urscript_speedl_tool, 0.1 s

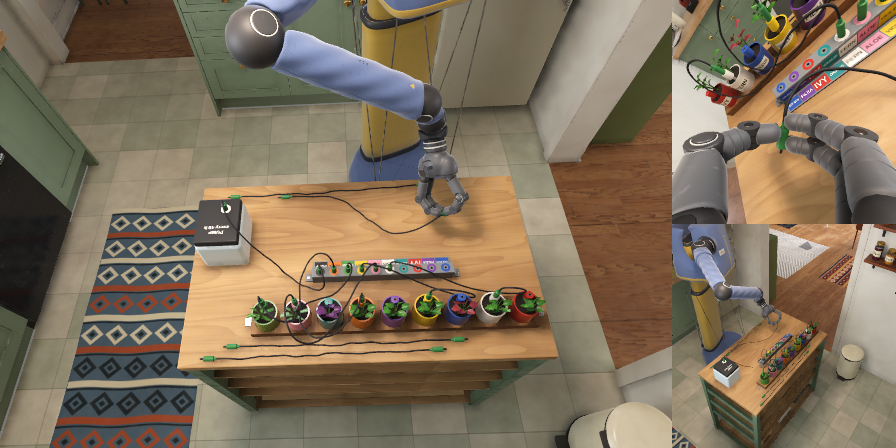R 253 1068 641, 15 71 -69, -72 56 41, 3, tips 0 -15 159, 15 9 160, -15 12 160. Base. Camera 2071, -4 87 50, 100 4 0

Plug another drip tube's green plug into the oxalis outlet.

speedl(in_tool([0.213, 0.073, 0.112, 0.24, 1.19, -0.61]), a=5)
rq_move(255)
set_thumb([0.000, 0.000, 0.000])
set_index([0.000, 0.000, 0.000])
set_middle([0.000, 0.000, 0.000])
set_base([0.000, 0.000, 0.00])
